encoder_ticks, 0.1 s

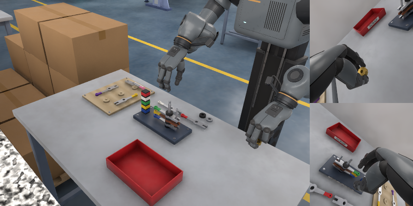R joints 30 19 -38 113 10 -94 45, 559 -42 159, -1 0 -100, 99 10 -1, 36, tips 16 20 123, 26 73 124, 6 73 124, -13 40 66. L joints 80 95 -125 131 9 -35 100, 476 279 76, 1 0 -100, -100 4 -1, 21, tips 17 -27 123, 25 -65 125, 6 -64 125, -14 -42 56. Torso joints 691. Base. Camera 1122 575 619, -52 -66 -55, -79 61 2
2385,2265,1621,3333,2160,974,2555,36,16,20,123,26,73,124,6,73,124,-13,40,66,2963,3127,628,3536,2146,1647,3191,21,17,-27,123,25,-65,125,6,-64,125,-14,-42,56,691,0,0,2048

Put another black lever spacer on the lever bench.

2457,2234,1608,3239,2182,1006,2561,36,16,20,123,26,73,124,6,73,124,-13,40,66,2965,3129,627,3538,2149,1646,3189,6,19,-42,118,24,-55,122,6,-57,122,-13,-42,56,690,0,0,2048
